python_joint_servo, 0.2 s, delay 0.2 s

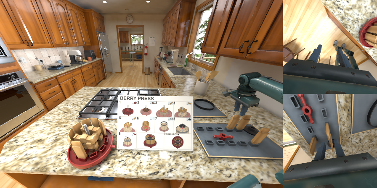R joints 99 84 -96 61 75 -92 -94, 352 -720 168, -8 -23 -97, 94 -34 1, 29. L joints 107 80 -84 105 -81 112 -145, 377 424 270, -1 2 -100, 15 -99 -2, 52. Torso joints 486. Base. Camera 116 -29 526, 83 -28 -48, -31 -95 0
right.servo_j([1.733, 1.469, -1.674, 1.065, 1.311, -1.607, -1.641])
right.gripper.move(0.029)
left.servo_j([1.866, 1.390, -1.473, 1.829, -1.421, 1.949, -2.526])
left.gripper.move(0.052)
torso.move(0.486)
base.move(0.000, 0.000, 0.000)

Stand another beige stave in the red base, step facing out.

right.servo_j([1.682, 1.473, -1.693, 1.085, 1.325, -1.551, -1.594])
